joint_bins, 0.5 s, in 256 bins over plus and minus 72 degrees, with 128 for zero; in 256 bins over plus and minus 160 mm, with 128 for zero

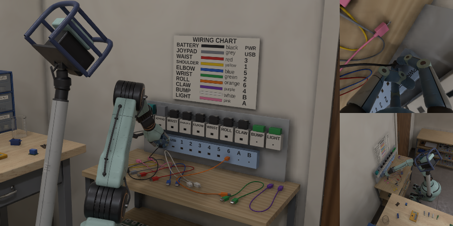R joints -27 16 90 -44 32 57, 628 212 72, 63 -1 -77, 77 -2 63, 21, tips 0 29 102, 13 2 142, -13 3 142. Torso joints 48. Base. Camera -942 -800 652, 83 51 -22, 53 -85 1

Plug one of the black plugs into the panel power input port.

129 131 123 131 129 124 10 128 128 128 128 128 128 128 128 128 128 128 128 128
